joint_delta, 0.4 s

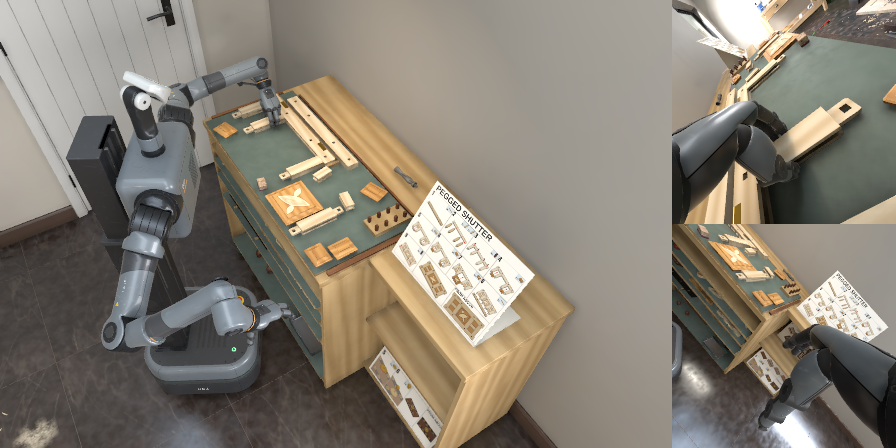R joints -21 56 46 125 97 -94 -34, 372 -450 1005, 1 -1 -100, 70 72 0, 96, tips 17 -13 122, 29 106 123, 6 107 125, -18 107 121. L joints -24 65 33 84 106 -92 -85, 324 604 861, 2 -2 -100, -48 88 -3, 38, tips 18 -18 123, 26 -73 125, 6 -73 125, -14 -43 56. Torso joints 627. Base. Camera 533 -1190 2294, 2 65 -76, 100 -4 0

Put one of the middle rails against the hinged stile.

Rt500500500i500500500m500500500r500500500 L498499502501499502500508t499505500i501494500m500494500r500501502 B500500500
